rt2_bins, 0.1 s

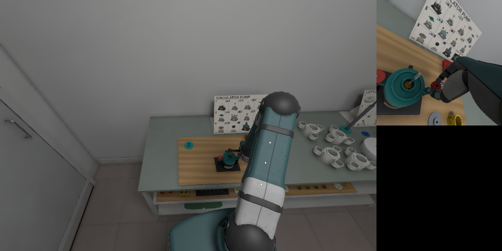R 499 -260 893, 0 0 -100, 85 -53 0, 11, tips 15 29 124, 15 65 125, 7 45 63. Camera 19 158 1739, 67 -12 -73, -18 -98 0

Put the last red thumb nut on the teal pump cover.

0 128 129 125 128 128 128 255 128 128 128 128 128 128 128 128 128
